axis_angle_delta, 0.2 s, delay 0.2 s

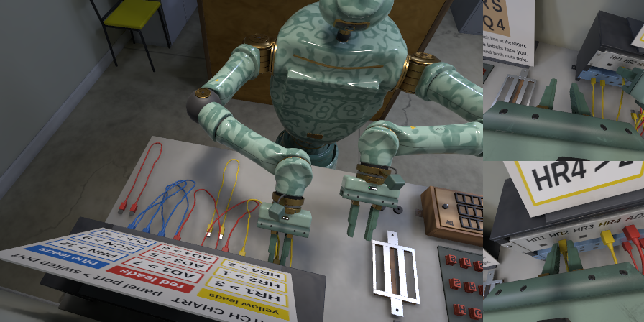R 712 -77 158, 76 1 -65, -1 -100 -1, 15. L 620 94 188, 77 -1 -63, -1 -100 0, 27. Base. Camera 899 -103 805, -55 -14 -82, -23 97 -2

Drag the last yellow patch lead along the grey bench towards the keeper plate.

right position: -0.6 0.0 0.5; rotation: -0.11 -0.93 -0.34 0.3; gripper: 2.7
left position: 0.0 0.0 0.0
base: 0.0 0.0 0.0
